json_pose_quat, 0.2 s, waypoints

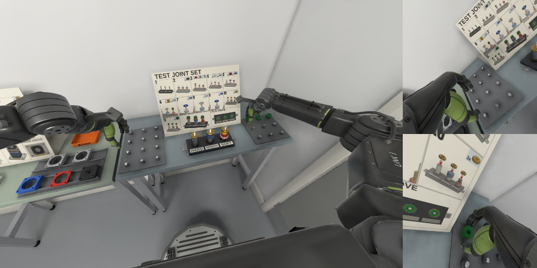R 606 -370 832, -1 -1 -100, 94 -35 0, 43, tips 15 18 125, 24 76 126, 6 76 125, -10 40 66, -21 39 59. L 449 210 969, 1 -1 -100, -100 8 -1, 53, tips 15 -13 124, 24 -81 126, 6 -81 125, -10 -40 66, -21 -39 59. Base. Head -10 48. Camera 100 -14 1328, 66 -12 -75, -17 -98 0
{"right": {"position": [0.606, -0.370, 0.832], "rotation": [0.000, 0.822, 0.570, -0.004], "gripper": 0.043, "thumb": [0.015, 0.018, 0.125], "index": [0.024, 0.076, 0.126], "middle": [0.006, 0.076, 0.125], "ring": [-0.010, 0.040, 0.066], "little": [-0.021, 0.039, 0.059]}, "left": {"position": [0.449, 0.210, 0.969], "rotation": [0.000, -0.678, 0.735, -0.004], "gripper": 0.053, "thumb": [0.015, -0.013, 0.124], "index": [0.024, -0.081, 0.126], "middle": [0.006, -0.081, 0.125], "ring": [-0.010, -0.040, 0.066], "little": [-0.021, -0.039, 0.059]}, "base": [0.000, 0.000, 0.000], "head": [-0.174, 0.839]}

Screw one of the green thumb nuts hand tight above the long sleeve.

{"right": {"position": [0.606, -0.368, 0.832], "index": [0.024, 0.077, 0.126], "little": [-0.022, 0.039, 0.059]}, "left": {"position": [0.448, 0.210, 0.969]}}
